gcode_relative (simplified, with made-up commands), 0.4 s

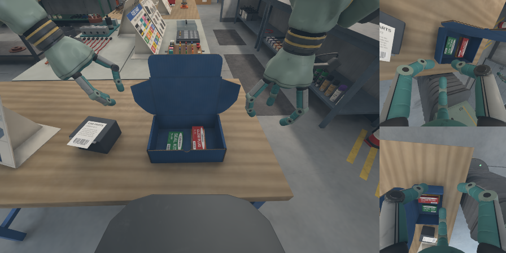R 410 -200 229, 1 0 -100, -91 41 -1, 67, tips 0 -41 146, 36 20 147, -36 20 146. L 461 213 242, 9 -42 -90, 67 -64 37, 40, tips 0 28 147, 24 -14 146, -24 -14 146. Base. Head 0 46. Camera 106 1 489, 69 0 -72, 0 -100 0

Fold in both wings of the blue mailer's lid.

T1 G91 G1 X41.9 Y-9.5 Z8.0 A4.2 B-6.1 C20.4 S42.2
T1 M100 (thumb) 0.0 10.5 -0.9
T1 M100 (index) -10.8 -6.2 -1.9
T1 M100 (middle) 10.2 -6.2 -0.9
T2 G91 G1 X26.5 Y16.4 Z3.8 A0.0 B0.1 C0.5 S40.1
